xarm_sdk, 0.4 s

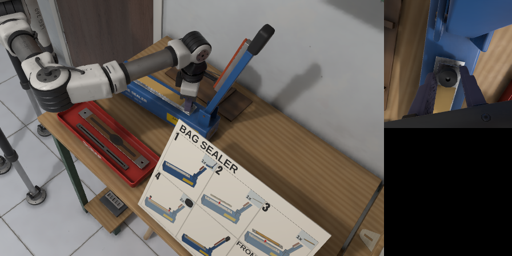R 765 176 911, 1 0 -100, 40 -92 0, 34. Base. Camera 1092 -437 1725, -26 53 -81, 83 55 9
arm.set_servo_cartesian([765.1, 175.6, 910.9, -179.9, -0.4, 23.8])
arm.set_gripper_position(264)
base.move(0.0, 0.0, 0.0)

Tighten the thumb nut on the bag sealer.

arm.set_servo_cartesian([765.1, 175.6, 910.4, -179.9, -0.4, 43.7])
arm.set_gripper_position(1)
base.move(0.1, -0.1, 0.0)
